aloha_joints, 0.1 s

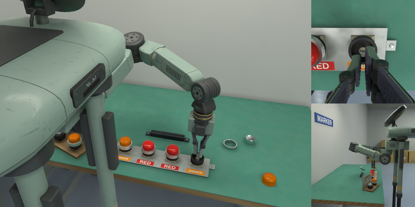R joints 7 108 88 123 74 82 -129, 360 -378 78, 0 0 -100, 0 -100 0, 5. Torso joints 605. Base. Camera -377 -400 716, 83 20 -52, 24 -97 1
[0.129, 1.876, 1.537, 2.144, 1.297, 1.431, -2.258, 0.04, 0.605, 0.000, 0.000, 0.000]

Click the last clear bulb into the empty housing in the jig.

[0.129, 1.876, 1.537, 2.145, 1.298, 1.431, -2.258, 0.00, 0.605, 0.000, 0.000, 0.000]
